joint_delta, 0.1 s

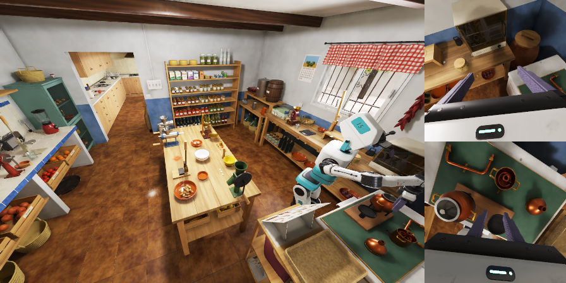R joints 126 30 -110 92 -63 85 -126, 484 -135 248, 9 1 -100, 4 -100 -1, 46. L joints 7 147 55 126 -52 108 -64, 267 293 429, 36 61 -71, 86 -50 0, 128. Torso joints 371. Base. Camera 174 -1532 1172, -67 50 -55, 59 81 1

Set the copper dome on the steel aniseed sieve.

R488564483508478508438502 L500501500499500500500500
